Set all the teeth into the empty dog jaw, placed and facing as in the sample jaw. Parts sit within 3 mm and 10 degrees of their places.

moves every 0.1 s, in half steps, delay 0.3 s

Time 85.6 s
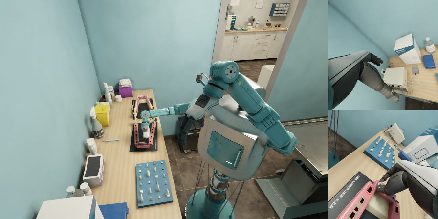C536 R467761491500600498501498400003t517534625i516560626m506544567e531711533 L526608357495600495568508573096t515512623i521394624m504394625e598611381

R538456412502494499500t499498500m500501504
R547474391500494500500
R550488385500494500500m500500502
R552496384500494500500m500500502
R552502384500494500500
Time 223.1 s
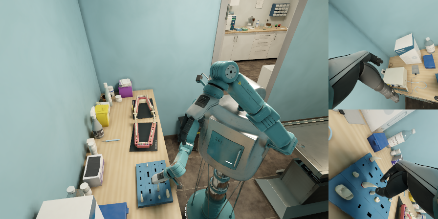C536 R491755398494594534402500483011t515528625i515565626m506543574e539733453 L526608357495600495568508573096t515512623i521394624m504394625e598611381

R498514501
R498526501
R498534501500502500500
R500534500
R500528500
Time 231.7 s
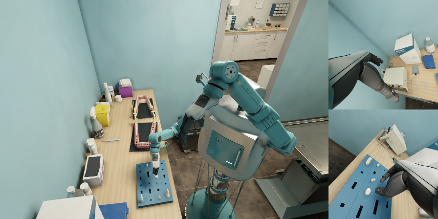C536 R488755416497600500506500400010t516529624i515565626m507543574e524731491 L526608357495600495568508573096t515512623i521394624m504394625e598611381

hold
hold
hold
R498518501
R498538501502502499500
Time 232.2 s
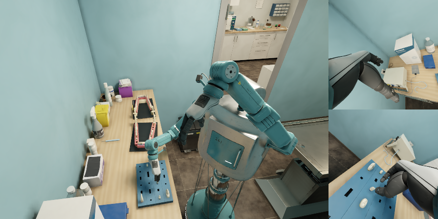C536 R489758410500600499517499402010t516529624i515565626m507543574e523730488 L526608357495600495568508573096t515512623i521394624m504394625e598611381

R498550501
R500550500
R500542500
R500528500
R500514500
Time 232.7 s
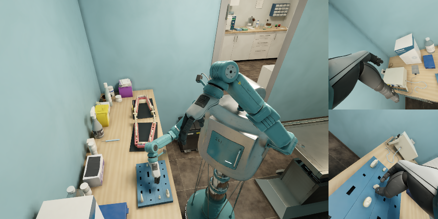C536 R489767410500600500517500401010t516529624i515565626m507543574e525732488 L526608357495600495568508573096t515512623i521394624m504394625e598611381

R500506500
R500502500
hold
Rt499505500i500494500
hold
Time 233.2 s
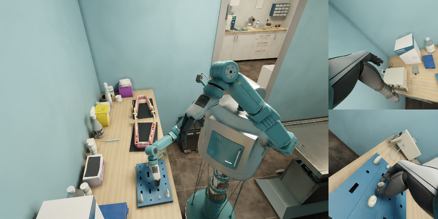C536 R489771410500600500517500401010t516529624i515565626m507543574e526732488 L526608357495600495568508573096t515512623i521394624m504394625e598611381

Rt500505500i501494500
Rt500505500i501493500
Rt500505500i501494500
Rt500501499i500497499
Rt501505498i501494497m500500499
Rm500500497
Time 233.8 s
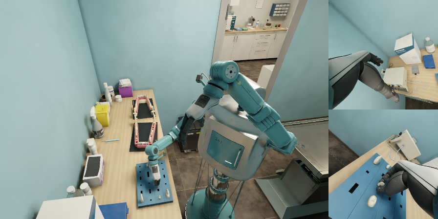C536 R489771410500600500516500401001t515535625i516558627m507543574e526732488 L526608357495600495568508573096t515512623i521394624m504394625e598611381

Rt501507498i501494498
Rt500506499i501494499m500500497
Rm500500497
hold
hold
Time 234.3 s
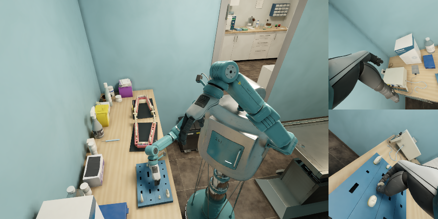C536 R489771410500600500516500401000t515535624i516557626m507543571e526732488 L526608357495600495568508573096t515512623i521394624m504394625e598611381

R500498500m500501498
R500490500
R498468501
R496448508
R488440537500502500500
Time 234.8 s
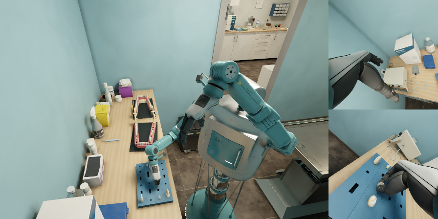C536 R489770410500600500516500401001t515535625i516557626m507544568e526732488 L526608357495600495568508573096t515512623i521394624m504394625e598611381

R475442570500504500500e488486547
R465452595500506500500e494482560
R459464607e497478568
R458474613502506499500e501476570
R458480613502506499500e506476566
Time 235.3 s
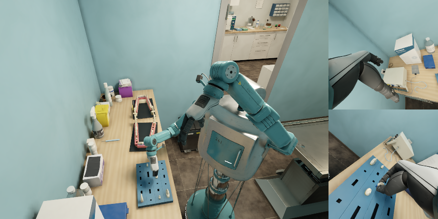C536 R484756423500600500514500401001t515535625i516557626m507544568e523729497 L526608357495600495568508573096t515512623i521394624m504394625e598611382

R458486613500506500500e508476559
R457490614500506500500e509476554
R458494616502506499500e508476547
R457498614503506500500
R457504614501506502500
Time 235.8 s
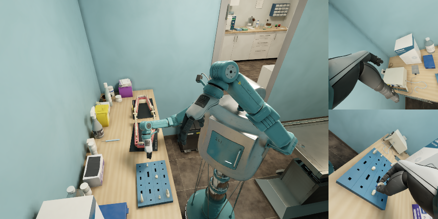C536 R473751453500600499508499400001t515535625i516557626m507544568e524722514 L526608357495600495568507573096t515512623i521394624m504394625e598611381

R459508610501506502500
R465516595
R472520575502504499500
R483522546
R492518522
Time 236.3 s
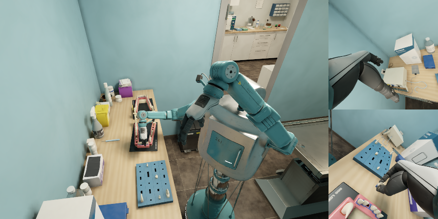C536 R462753483500600499503499400001t515535625i516557626m507544568e525716523 L526608357495600495568508573096t515512623i521394624m504394625e598611381

R498512507
Rt502506498
hold
hold
R500502500
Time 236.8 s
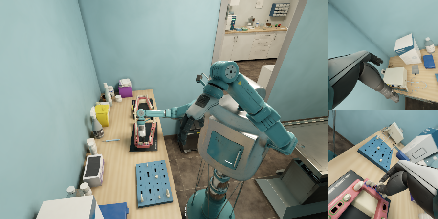C536 R460757489500600500502500400001t515535625i516557626m507544568e524715524 L526608357495600495568508573096t515512623i521394624m504394625e598611381

R500504500501502502500
R500508497
R500510497
R500512500
R498512501
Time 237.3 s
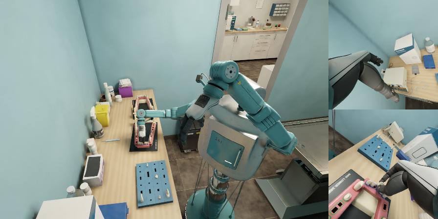C536 R460757489500600500501500400001t516535624i516557626m507544568e524715524 L526608357495600495568508573096t515512623i521394624m504394625e598611381

R500512500
R500512500
R500512500
R500512500t500506499
R500512500
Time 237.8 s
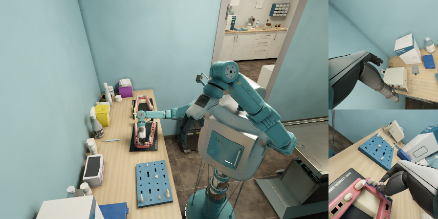C536 R460761489500600500501501400001t516535624i516557626m507544568e525716523 L526608357495600495568508573096t515512623i521394624m504394625e598611381

R500508500
hold
hold
Rt500506498
Rt499503499i500497499
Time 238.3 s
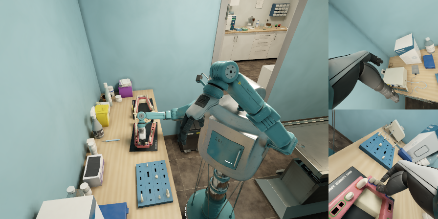C536 R460763489500600501501501400001t516535625i516557626m507544568e525717523 L526608357495600495568508573096t515512623i521394624m504394625e598611381

R500498500t500499500i500501500
hold
R500496500t500498500i500502500
R500488500t501498500i500502500
R499476498t500496500i499503500
R499452496500502500500t500495500i499506500m500500502
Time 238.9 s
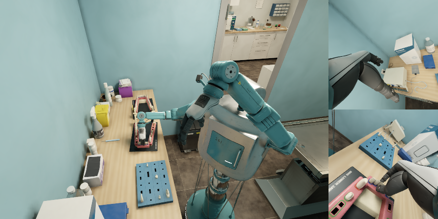C536 R460763489500600501501501400003t516534625i516558626m507544568e525717523 L526608357495600495568508573096t515512623i521394624m504394625e598611381

R501434484500506500500t499500500i499502500m500499504
R504438444500522500500t500498499i500504499m500499505
R507456401499538498500i500502499
R509474377499546498500
R508484370499550498500m499500502e502538450
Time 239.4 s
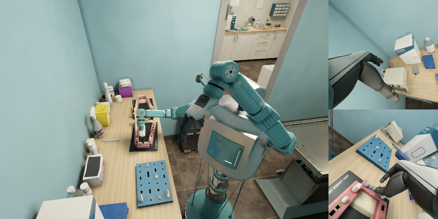C536 R460751486499600501497501400009t515530625i515563626m507544570e525716524 L526608357495600495568508573096t515512623i521394624m504394625e598611381

R510492369498550501500e499540440
R508496370498550501500e496538430
R508500370498550501500t500501500e492534418
R507504368497550500500e491532403
R508506370497550500500e494530391
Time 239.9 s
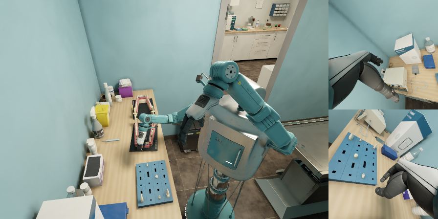C536 R462746457500600501460501408011t516528624i515565625m506543574e525723514 L526608357495600495568507573096t515512623i521394624m504394625e598611381

R508508370498552501500
R508510370498552501500
R507512371498550501500
R509516371501548502500e507490375
R509522374501548502500e491472393
